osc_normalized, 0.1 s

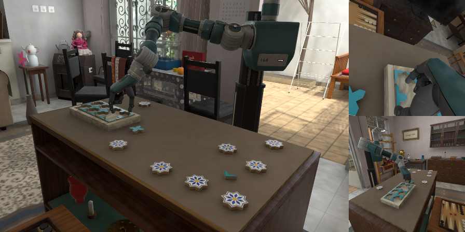R 311 -645 898, 0 0 -100, 27 -96 0, 31, tips 15 15 124, 15 79 126, 6 43 74, -10 40 66, -21 39 58. Base. Camera 1310 -495 1229, -94 5 -33, 5 100 3

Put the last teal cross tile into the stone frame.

[0.097, 0.101, -0.015, -0.002, 0.003, 0.067, 0.34, 0.000, 0.000, 0.000, 0.000, 0.000, 0.000, 0.000, 0.000, 0.000, 0.000, 0.000, 0.000, 0.000, 0.000, 0.000, 0.000, 0.000, 0.000]
